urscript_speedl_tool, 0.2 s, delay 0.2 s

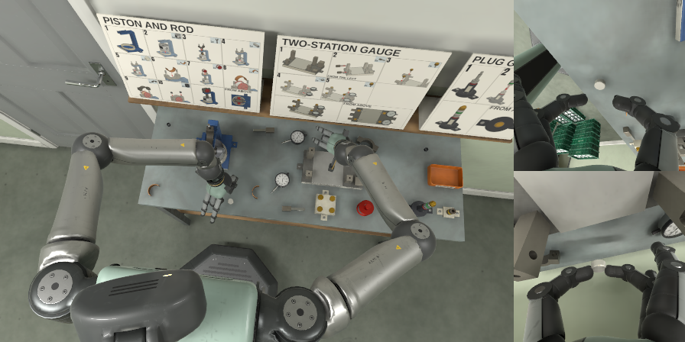R 300 1233 469, 8 85 52, -96 -8 27, 14, tips 0 -17 130, 23 78 144, 0 15 131, -23 78 145. L -108 1255 256, 15 97 -19, 60 6 79, 32, tips 0 27 129, 23 -103 129, 0 -23 131, -23 -103 129. Base. Camera 1307, 0 96 27, 100 0 0

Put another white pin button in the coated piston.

speedl(in_tool([0.000, 0.000, 0.000, 0.00, 0.00, 0.00]), a=5) # right
rq_move(254) # right
set_thumb([0.000, 0.000, 0.000]) # right
set_index([0.000, 0.000, 0.000]) # right
set_middle([0.000, 0.000, 0.000]) # right
set_ring([0.000, 0.000, 0.000]) # right
speedl(in_tool([-0.006, -0.001, 0.031, 0.00, 0.00, 0.00]), a=5) # left
rq_move(194) # left
set_thumb([0.000, 0.000, 0.000]) # left
set_index([0.000, 0.000, 0.000]) # left
set_middle([0.000, 0.000, 0.000]) # left
set_ring([0.000, 0.000, 0.000]) # left
set_base([0.000, 0.000, 0.00])
